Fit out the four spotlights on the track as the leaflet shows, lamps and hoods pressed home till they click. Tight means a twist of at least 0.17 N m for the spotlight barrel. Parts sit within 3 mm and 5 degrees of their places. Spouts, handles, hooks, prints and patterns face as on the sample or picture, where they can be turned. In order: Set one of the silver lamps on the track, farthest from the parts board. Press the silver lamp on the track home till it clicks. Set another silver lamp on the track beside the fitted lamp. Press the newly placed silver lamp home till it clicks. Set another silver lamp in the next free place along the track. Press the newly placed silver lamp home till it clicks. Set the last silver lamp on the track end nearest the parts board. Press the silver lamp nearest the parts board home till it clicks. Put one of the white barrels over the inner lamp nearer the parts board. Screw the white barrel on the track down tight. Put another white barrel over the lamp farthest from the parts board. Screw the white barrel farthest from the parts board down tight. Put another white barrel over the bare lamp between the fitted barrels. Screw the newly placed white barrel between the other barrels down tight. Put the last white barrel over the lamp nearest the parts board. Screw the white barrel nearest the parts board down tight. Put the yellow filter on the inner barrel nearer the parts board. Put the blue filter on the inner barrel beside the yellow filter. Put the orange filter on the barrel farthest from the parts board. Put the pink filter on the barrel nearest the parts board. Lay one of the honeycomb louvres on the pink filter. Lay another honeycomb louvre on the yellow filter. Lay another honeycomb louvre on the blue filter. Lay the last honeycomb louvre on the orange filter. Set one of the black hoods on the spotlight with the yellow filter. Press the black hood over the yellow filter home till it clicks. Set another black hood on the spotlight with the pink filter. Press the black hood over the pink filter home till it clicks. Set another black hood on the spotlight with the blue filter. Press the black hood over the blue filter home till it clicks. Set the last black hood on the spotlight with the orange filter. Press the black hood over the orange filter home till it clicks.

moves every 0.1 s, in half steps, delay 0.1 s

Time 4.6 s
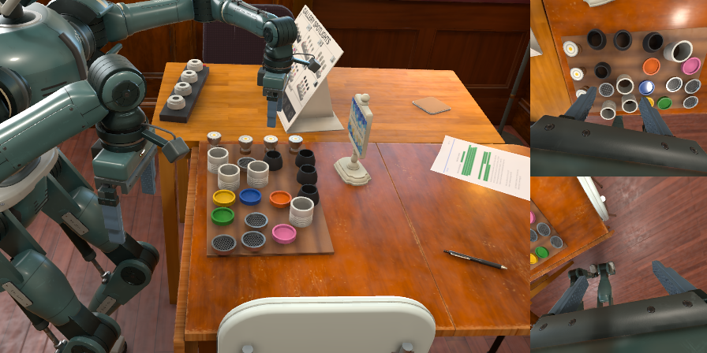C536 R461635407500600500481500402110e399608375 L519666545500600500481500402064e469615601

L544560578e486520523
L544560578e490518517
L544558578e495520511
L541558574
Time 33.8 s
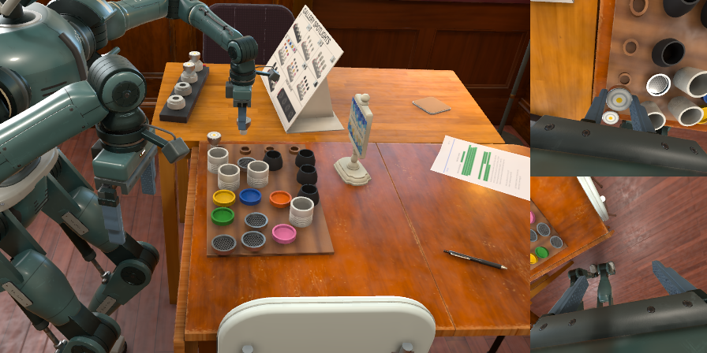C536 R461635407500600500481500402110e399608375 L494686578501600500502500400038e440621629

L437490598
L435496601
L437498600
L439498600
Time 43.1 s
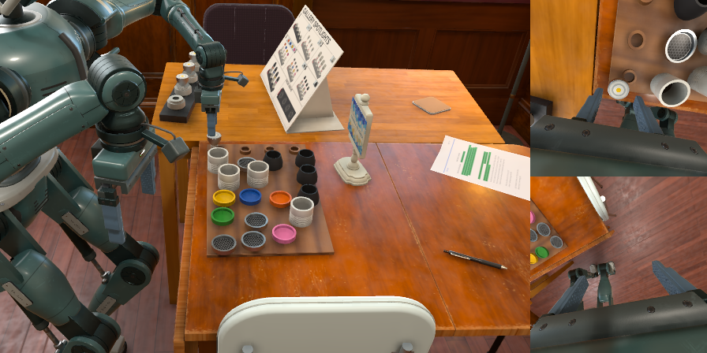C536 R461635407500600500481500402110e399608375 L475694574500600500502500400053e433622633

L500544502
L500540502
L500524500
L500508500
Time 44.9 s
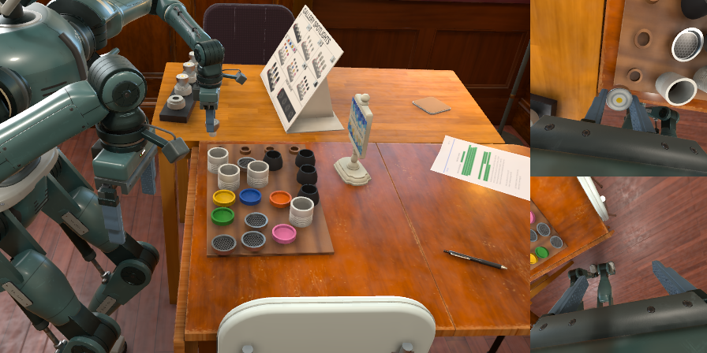C536 R461635407500600500481500402110e399608375 L472690580501600500502500400038e425622636

L445480596e372498522
L441486602e364502511
L442486604e365502501
L442488604e376500490
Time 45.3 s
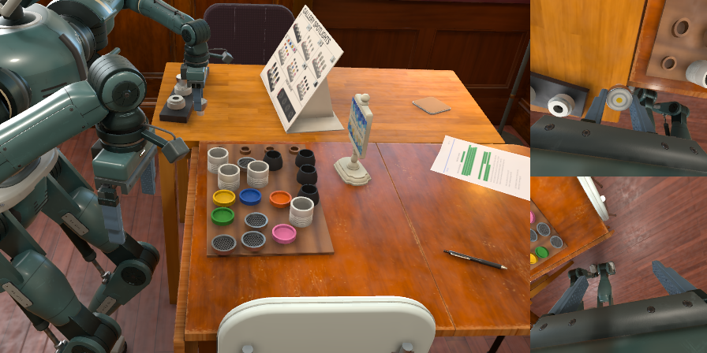C536 R461635407500600500481500402110e399608375 L460686600501600499502499400038e397621639

L441492602e388498483
L445492596e403498477
L454494583502500502500e426498479
L466496562e450500483
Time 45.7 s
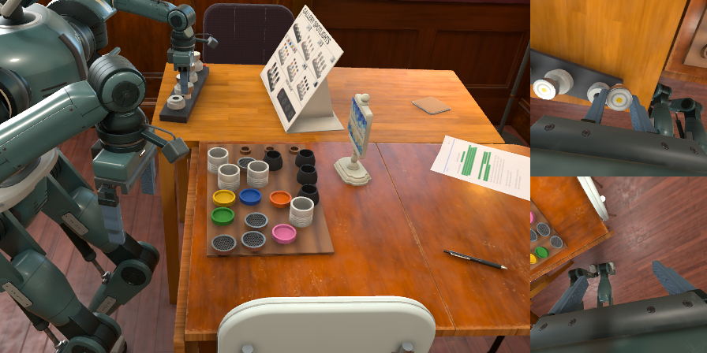C536 R461635407500600500481500402110e399608375 L449684619500600499502499400038e376621635

L479498536
L491498515502500500500
hold
hold
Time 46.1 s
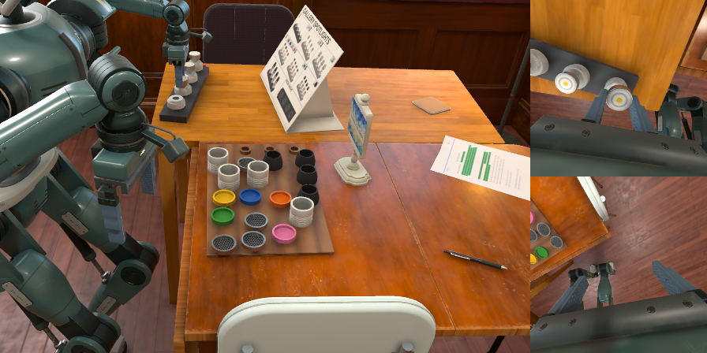C536 R461635407500600500481500402110e399608375 L446684624500600500502500400038e373621634

hold
L492504501
L482506502
L476508502
L478510500
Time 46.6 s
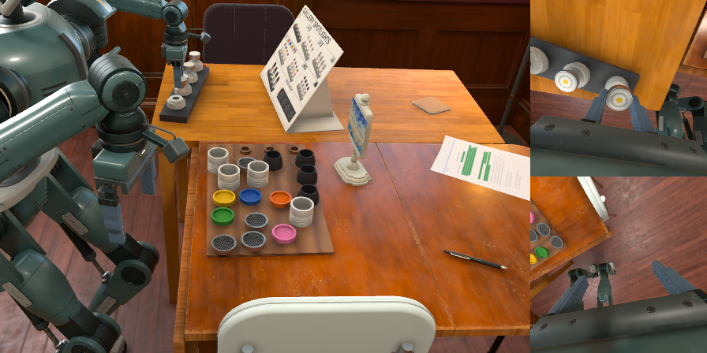C536 R461635407500600500481500402110e399608375 L444685624500600500502500400038e370621632

L484512500
L490514501
L496516502
L500518500
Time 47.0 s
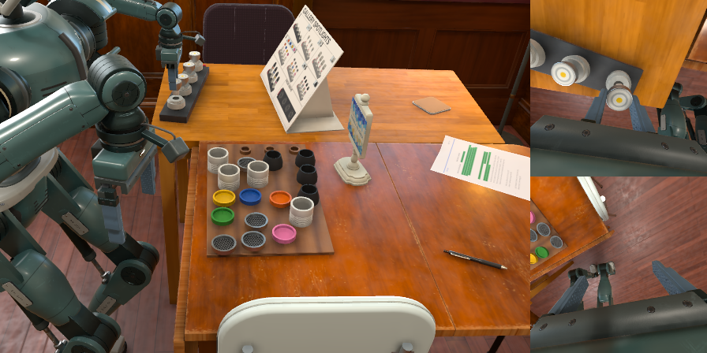C536 R461635407500600500480500402110e399608375 L441687625500600500502500400038e367620631

L500518500e504510500
L500518500e506506501
L500518500e504502500
L500516500e506502501
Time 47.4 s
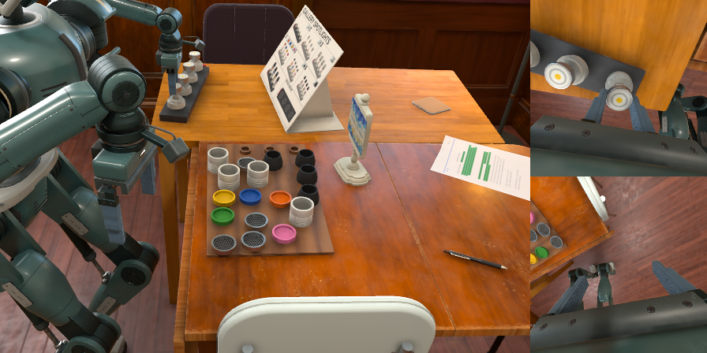C536 R461635407500600500481500402110e399608375 L441691625500600500502500400038e368621632

L500508500
hold
hold
L500500500
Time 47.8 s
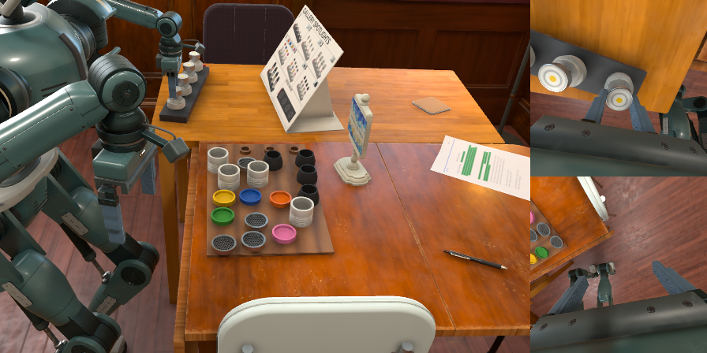C536 R461635407500600500480500402110e399608375 L441693625500600500502500400038e368621632

L500500500500500500510
hold
L500494500
L500480500
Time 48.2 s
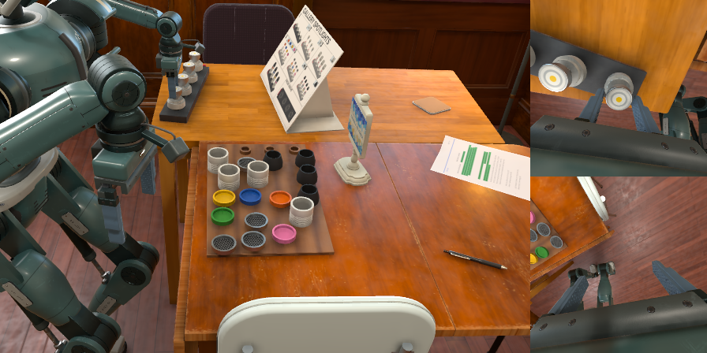C536 R461635407500600500480500402110e399608375 L441693625500600500502500400048e368621632

L502466500
L502470500
L502482500500500502475
hold
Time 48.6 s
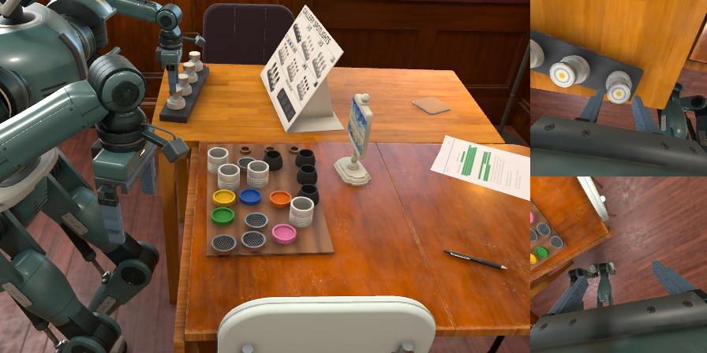C536 R461635407500600500481500402110e399608375 L441687625500600500502500400045e368620632

hold
L500504500
L500508500
L500512500
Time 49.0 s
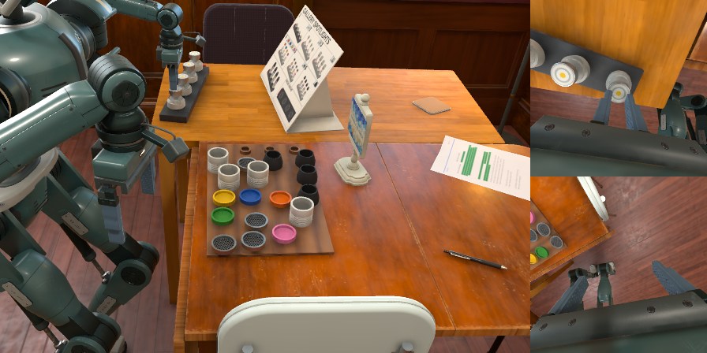C536 R461635407500600500481500402110e399608375 L441688625500600500502500400023e368620632

L500512500
L500508500
hold
hold
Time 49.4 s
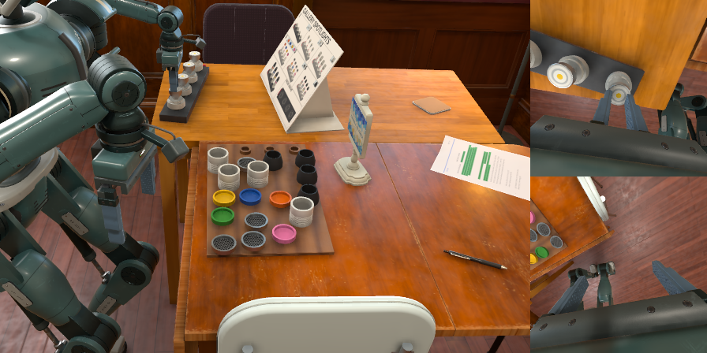C536 R460635407500600500481500402110e399608375 L441689625500600500502500400023e369620632

L500506500
L500508500
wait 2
Re500500500 L500518500e500510500
L500528500
L500534500498500500500
L500540500
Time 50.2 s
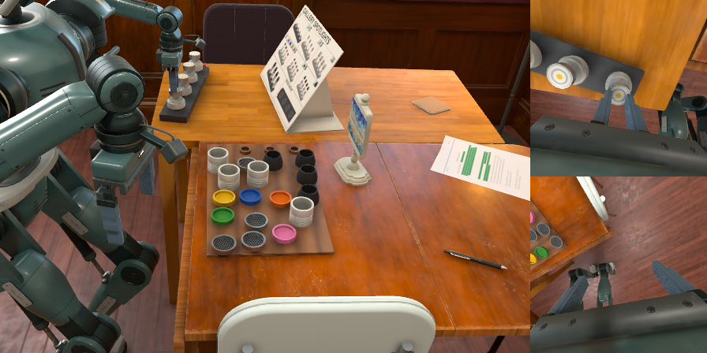C536 R460635407500600500481500402110e399608375 L441689625500600501502501400023e369621632

L500542500
L500540500
L500526500
L500512500
L500510500
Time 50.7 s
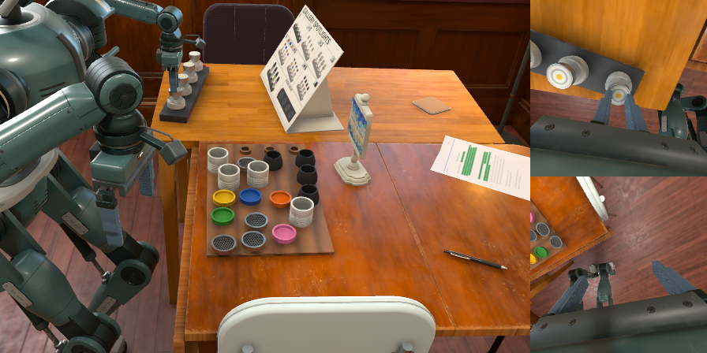C536 R460636407500600500480500402110e399608375 L441689625500600500502500400022e369621632

hold
hold
hold
L500492500
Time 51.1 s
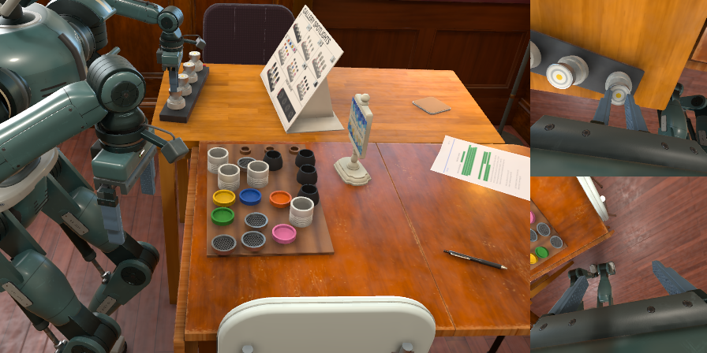C536 R460635407500600500480500402110e399608375 L441689625500600500502500400023e369621632

L502476496500498500540
L514466475500490498540
L529468449500482498540e531508513
L545482429500474500533e561508526
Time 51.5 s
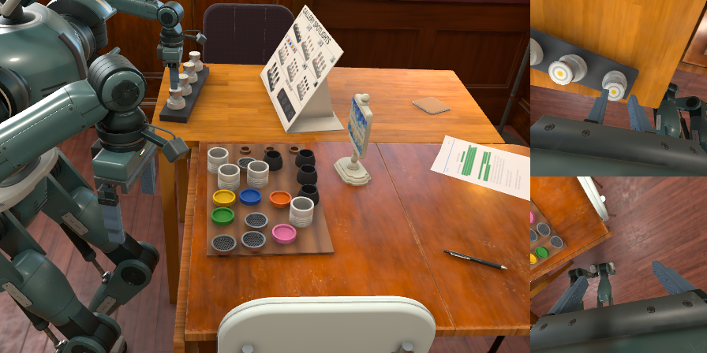C536 R460635407500600500481500402110e399608375 L444683619500600500508500400042e371621633

L554498418500466500500e583504530
L558508414500464500500e597502529
L558510414498462500500e609504522
L556512412498462500500
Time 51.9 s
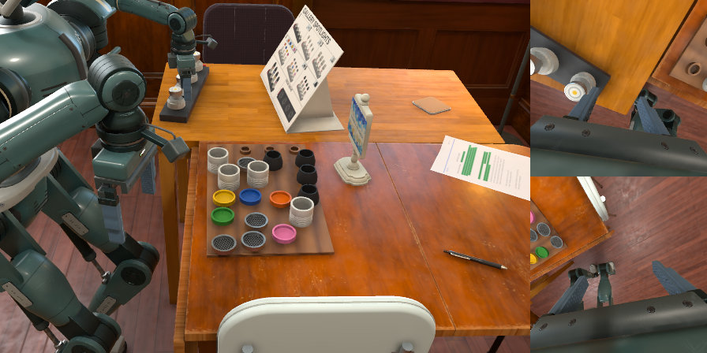C536 R461635407500600500481500402110e399608375 L456684602500600500533500405066e391622639

L552512413498462500500
L546512409500464498500
L541512406500464498500
L535514402498462500500
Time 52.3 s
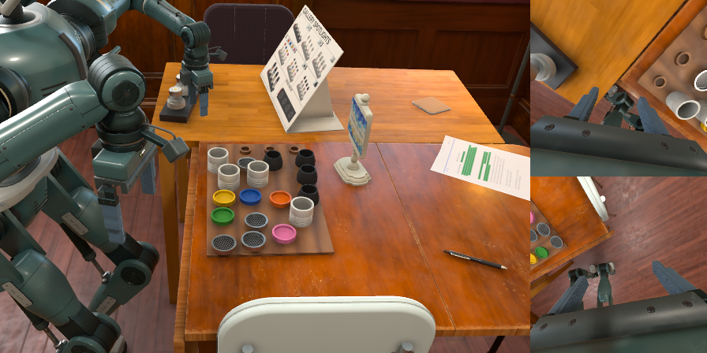C536 R461635407500600500480500402110e399608375 L466686583500600501556501417066e416621638

L533514404498462500500
L535512404498464500500
L537512404498464500500e611502447
L538512410498464500500e601496442
